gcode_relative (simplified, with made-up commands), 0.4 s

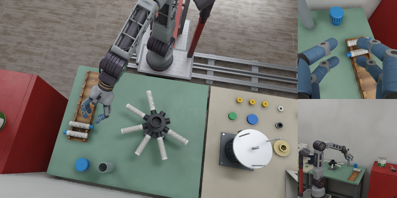R 808 -215 956, 65 -32 -69, -24 -95 22, 31, tips 19 -23 146, 18 24 146, -18 23 146, -18 -24 146. Base. Camera 963 49 1804, -30 -6 -95, -17 98 0

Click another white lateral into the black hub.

G91 G1 X4.2 Y-61.8 Z-60.0 A29.3 B6.0 C-30.4 S31.3
